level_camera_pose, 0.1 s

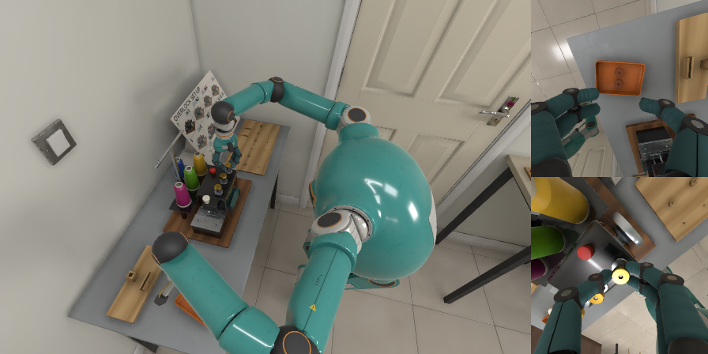R -116 732 705, 0 100 1, 83 0 56, 18, tips 0 -18 146, 12 17 147, -12 17 147. L -176 748 250, -1 100 0, -87 0 50, 50, tips 0 34 131, 12 -33 132, -12 -33 132. Base. Camera 918, 3 75 66, 100 -4 0
R471683426500600501583500556018t500500500i500500500m500500500 L456687313499600500413500550050t500500500i500500500m500500500 B500500500

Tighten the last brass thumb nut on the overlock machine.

R471683426500600501599500513003t500508497i500496498m500496498 L456687312499600500413500550049m500500499
